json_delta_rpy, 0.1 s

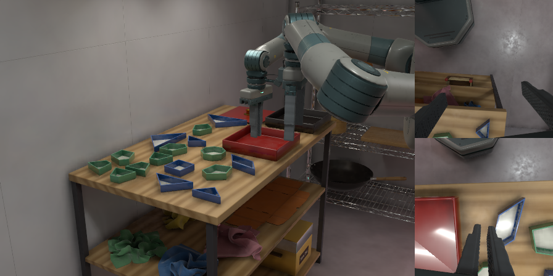R 611 -32 121, -1 0 -100, 38 92 -1, 12. L 421 321 266, 0 0 -100, 0 100 0, 128. Base. Camera 234 1479 637, 33 -89 -33, -94 -34 -1

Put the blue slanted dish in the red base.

{"right": {"position": {"x": 6.5, "y": 9.3, "z": -7.4}, "rotation": {"roll": -0.3, "pitch": -0.2, "yaw": -0.4}}}
